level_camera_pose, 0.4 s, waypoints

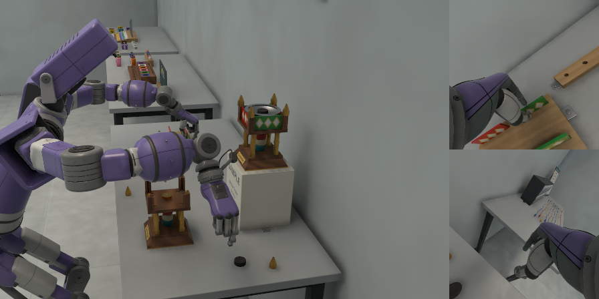R 19 662 993, 0 100 1, 42 1 -91, 24, tips 15 20 125, 15 74 125, 6 43 74, -10 40 66. L -134 784 1924, 0 100 1, -97 0 -24, 7, tips 15 -31 124, 15 -62 125, 7 -44 74, -10 -40 66. Base. Camera 833, 1 40 92, 100 -2 0
R505666498500600501542501409024t500500500i500500500m500500500r500500500 L466696731500600501403500476007t500500500i500500500m500500500r500500500 B500500500

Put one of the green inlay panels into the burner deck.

R505666498500600501542501409025 L467698731500600501403500476006t500498500i500502500m500500499
